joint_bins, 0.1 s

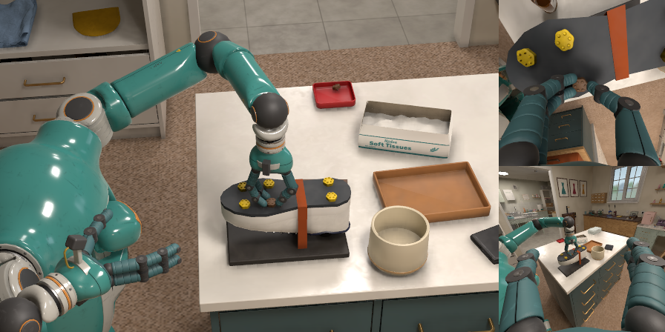R joints 39 63 53 131 -62 79 -78, 283 -250 450, 54 84 -7, 84 -54 1, 126, tips 0 -75 146, 12 74 147, -12 74 147. L joints 101 62 -70 104 -76 95 55, 446 163 162, 0 0 -100, 99 -17 0, 14, tips 0 16 146, 12 -15 147, -12 -16 146. Torso joints 475. Base. Camera 603 -1137 1364, -12 75 -65, 99 12 -4

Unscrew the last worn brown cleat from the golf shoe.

128 128 128 128 128 128 128 255 128 128 128 128 128 128 128 128 128 130 129 125 128 129 126 172 1 128 128 128 128 128 128 128 128 128 128 128 128 128
